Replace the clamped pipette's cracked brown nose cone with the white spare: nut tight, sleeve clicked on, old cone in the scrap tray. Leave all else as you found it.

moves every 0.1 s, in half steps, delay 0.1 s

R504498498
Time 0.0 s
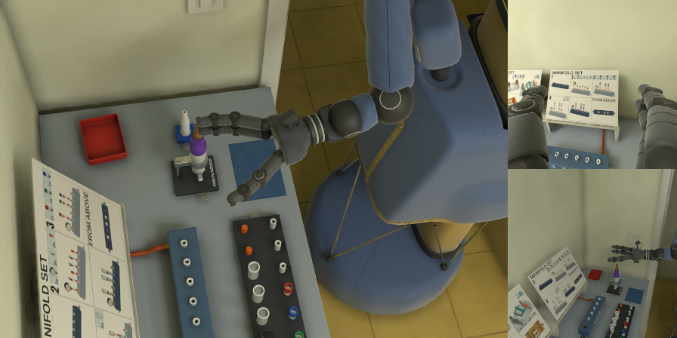C561 R500837440407507465466511593152t500408677i515590678m485590678e581786567

B500503500
B501510500
B501519500
B502529500
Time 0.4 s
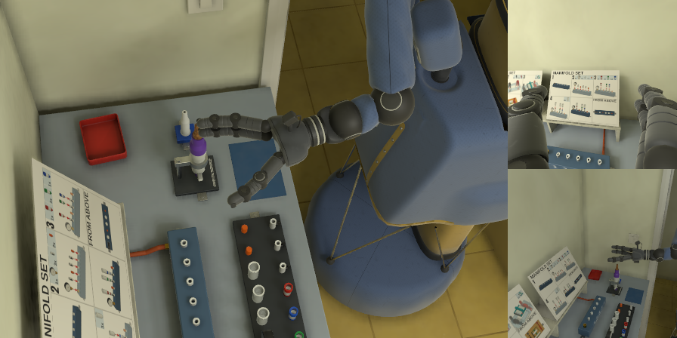C561 R501837437407507465465511593152t500408677i515590678m485590678e581786565

B503538500
B504547500
B504554500
B504560500
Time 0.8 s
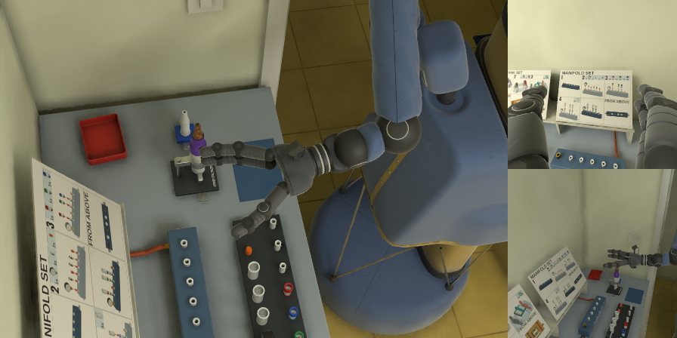C561 R503837419407507465465511593152t500408677i515590678m485590678e583786549

B504565500
B505568499
B505570499
B505570500
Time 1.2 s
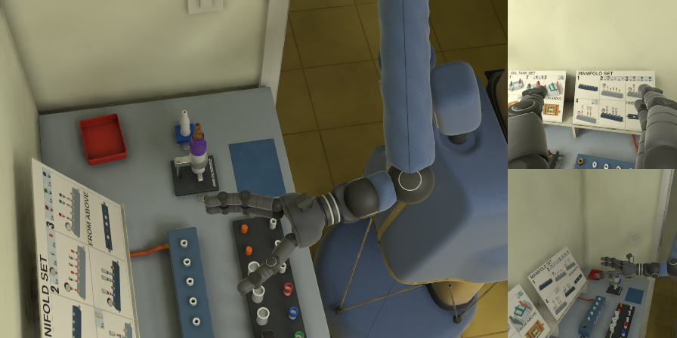C561 R506837392407507465466511593152t500408677i515590678m485590678e586786523

R502498499 B505569500
B505566500
B504562500
B504557500
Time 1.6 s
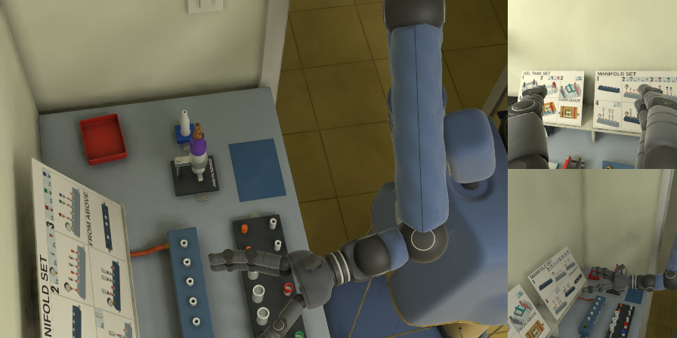C561 R509837363407507465466511593152t500408677i515590678m485590678e590786494

B504550500
B503542500
B502533500
B502524500
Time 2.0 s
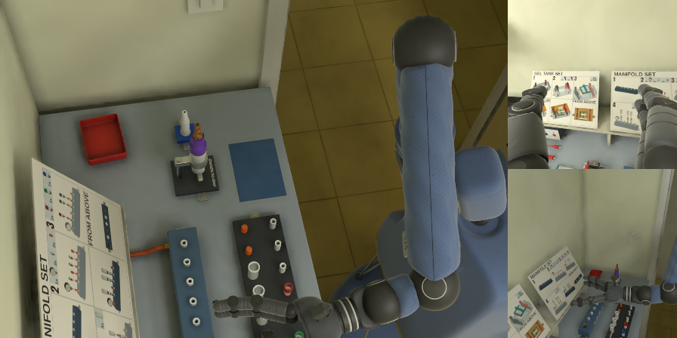C561 R511837343407507465466510593152t500408677i515590678m485590678e592786472

B501514500
B500507498
B498507491
B496514479
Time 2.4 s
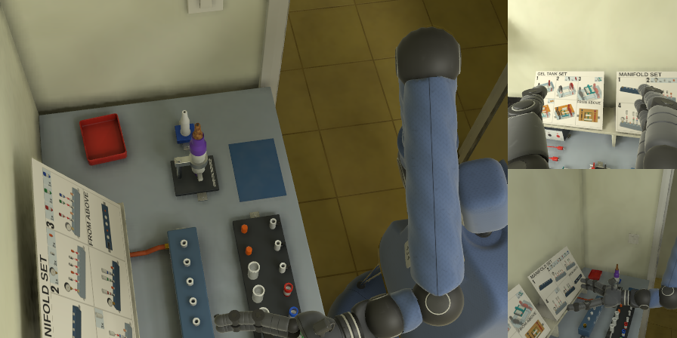C561 R512837338406507465466511594152t500408677i515590678m485590678e593786465

B494523466
B493531454
B492538444
B490544435
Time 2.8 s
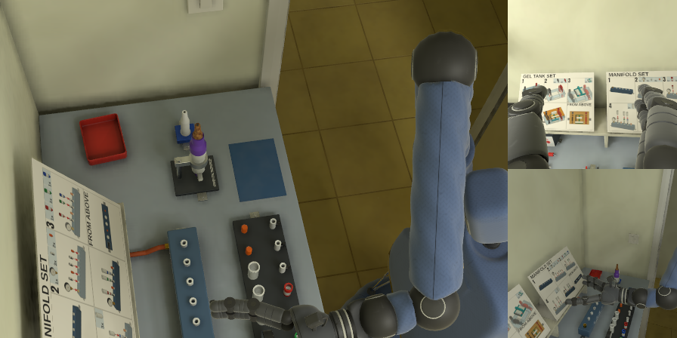C561 R507837344403507476477511597152t500408677i515590678m485590678e601786462

B489548428
B489552424
B489554423
B489553423
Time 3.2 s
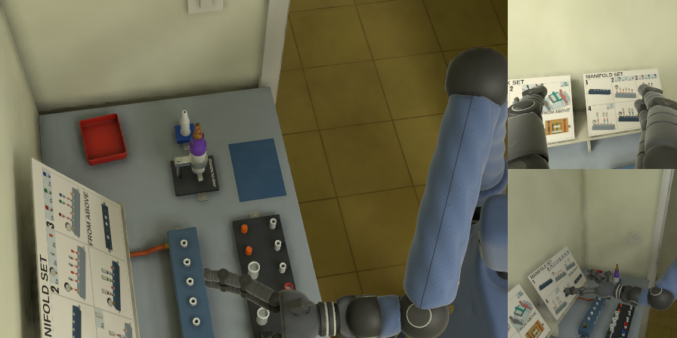C561 R499837359400507497498511599152t500408677i515590678m485590678e615786454

B489551425
B490549430
B490544436
B491538445
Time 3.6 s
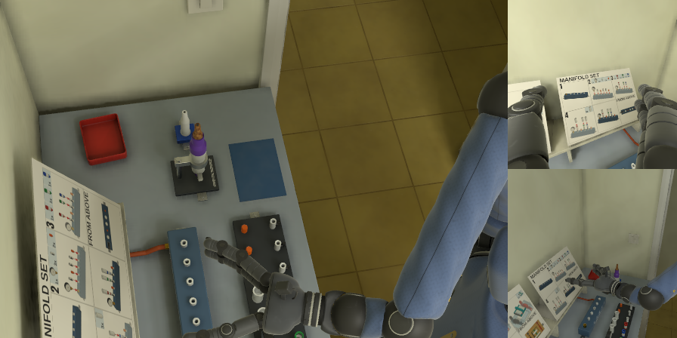C561 R494837373402507518519511598152t500408677i515590678m485590678e628786442

B493530456
B495522468
B497514481
hold
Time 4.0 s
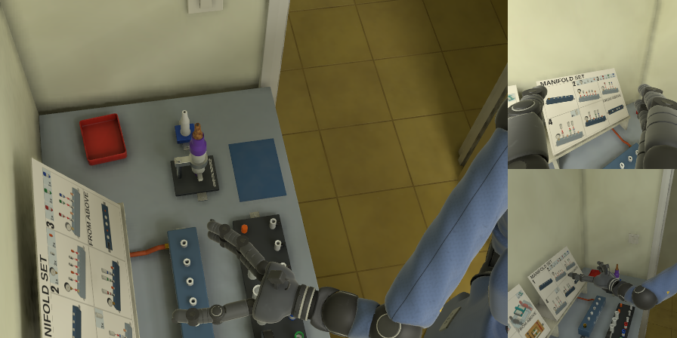C561 R493837382405507530531510595152t500408677i515590678m485590678e635786433

hold
hold
B500500500
R502494495
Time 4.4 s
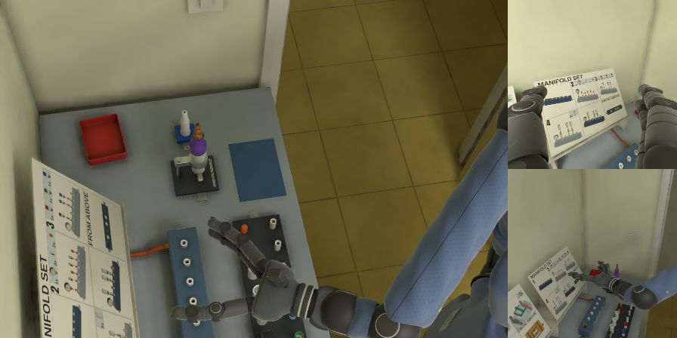C561 R493837383405507531531511594152t500408677i515590678m485590678e636786431

R500488496e498490501
R501480497e496480502
R501474497e496474502
R501470497e496470502
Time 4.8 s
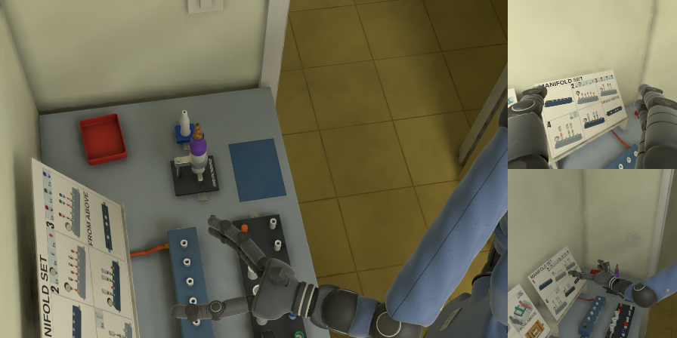C561 R493834382405507531531511594152t500408677i515590678m485590678e636783431

R501462497e498464501
R501456497e499460503
R501450497e500460504
R501448497e500460504
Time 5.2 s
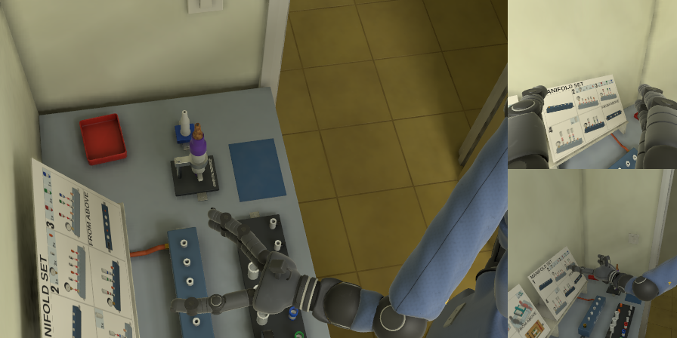C561 R493826382405507531531511594152t500408677i515590678m485590678e636776431

R503450497e499458503
R502454495e498458501
R500456496e498458501
R501458497e498460501
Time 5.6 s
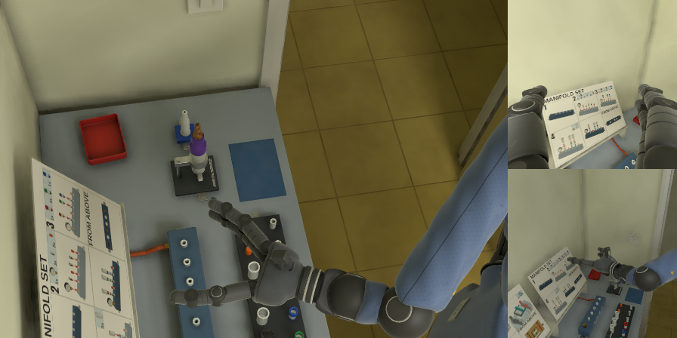C561 R493816382405507531531511594152t500408677i515590678m485590678e636767432

R501458497e498460501
R501460497e496460502
R501458497e496458502
R501454497e498458501
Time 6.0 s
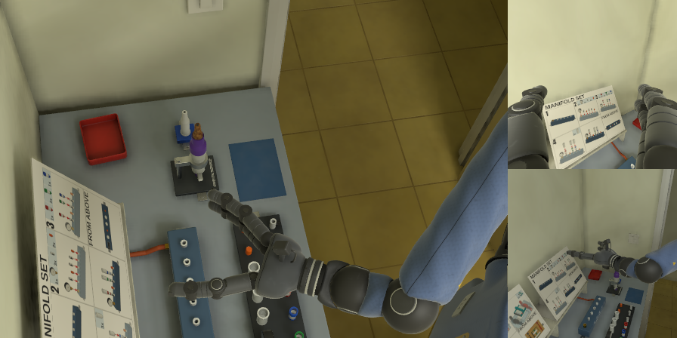C561 R493807383405507531531511594152t500408677i515590678m485590678e636758432

R502456495e498458501
R502458495e496460502
R501460497e496460502
R501456497e499460503
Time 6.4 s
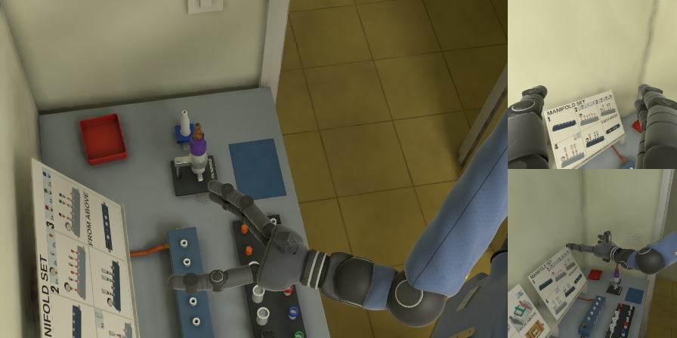C561 R493798382405507531531511594152t500408677i515590678m485590678e636749432

R501456497e498460501
R502456495e498460501
R500458496e498460501
R501458497e498460501
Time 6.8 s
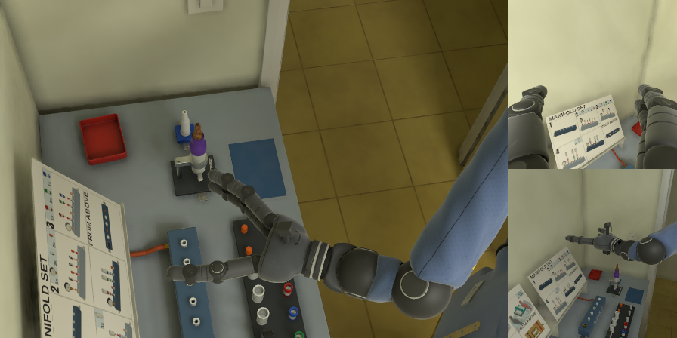C561 R493789382405507531531511594152t500408677i515590678m485590678e636741432

R501458497e496460502
R503458497e496460502
R502458495e496460502
R500458496e498460501
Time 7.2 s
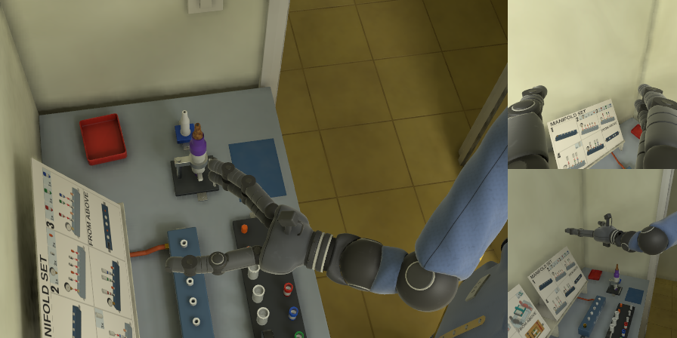C561 R493781383405507531531511594152t500408677i515590678m485590678e636732432

R501458497e498460501
R501456497e499460503
R503456497e496460502
R502460495e496460502
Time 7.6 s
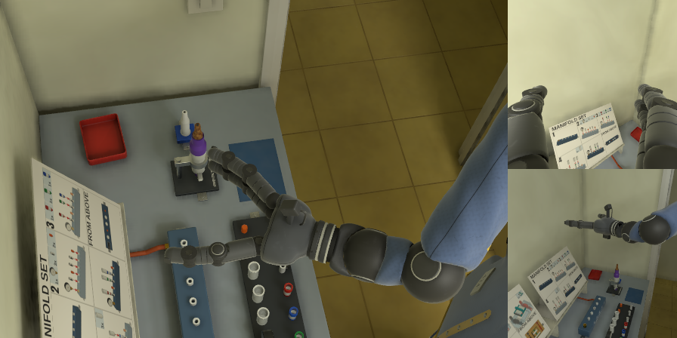C561 R493772383405507531531511594152t500408677i515590678m485590678e636723432

R500458496e498460501
R500460496e498460501
R501458497e496460502
R503458497e496460502
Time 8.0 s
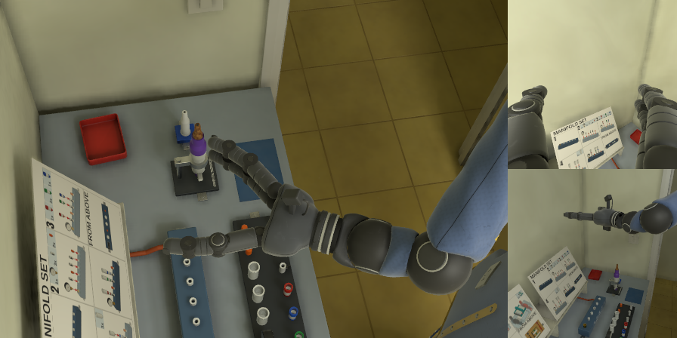C561 R493763382405507531531511594152t500408677i515590678m485590678e636714432

R503458497e498460501
R502456495e498460501
R500454496e496460502
R500456496e496460502
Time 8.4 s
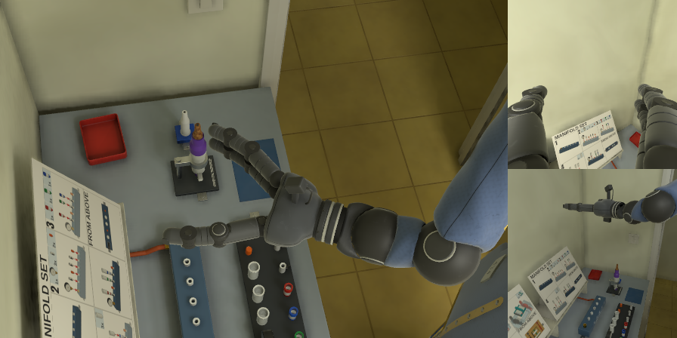C561 R493754382405507531531511594152t500408677i515590678m485590678e636706432

R501458497e498460501
R501460497e498460501
R503460497e496460502
R502460495e496460502
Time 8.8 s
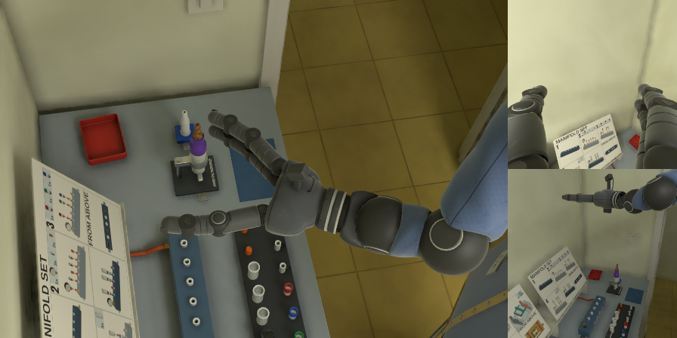C561 R493746383405507531531511594152t500408677i515590678m485590678e636697432

R500462496e496460500
R500468496e495460498
R502476495e496470500
R502482495e496482502
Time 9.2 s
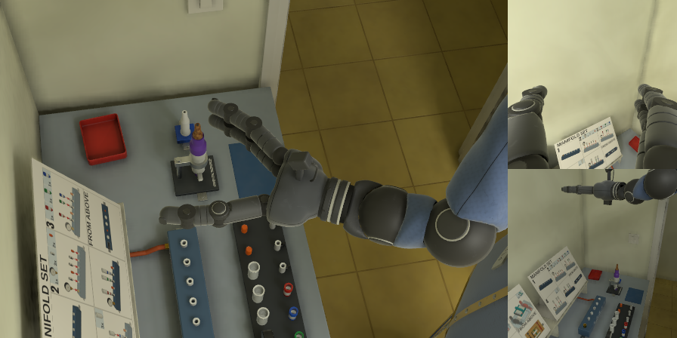C561 R493739383405507531531511594152t500408677i515590678m485590678e636688431

Re497494503
R501494497
hold
hold
hold
